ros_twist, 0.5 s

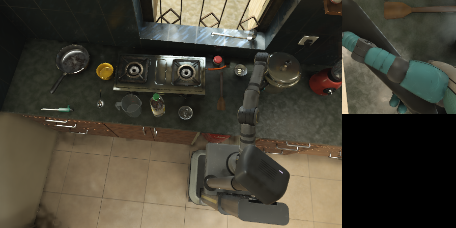R 473 -87 268, -64 -61 -46, 36 29 -89, 6, tips 98 14 53, 17 33 93, 4 32 89. Base. Camera -76 396 1402, 30 3 -95, 10 -99 1

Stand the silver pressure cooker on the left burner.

twist: {linear: {x: 0.020, y: 0.008, z: 0.064}, angular: {x: -0.01, y: 0.01, z: 0.38}}
gripper: {position: 0.000}
thumb: {thumb_x: 0.000, thumb_y: 0.000, thumb_z: 0.000}
index: {index_x: 0.000, index_y: 0.000, index_z: 0.000}
middle: {middle_x: 0.000, middle_y: 0.000, middle_z: 0.000}
cmd_vel: {linear: {x: 0.000, y: 0.000}, angular: {z: 0.000}}
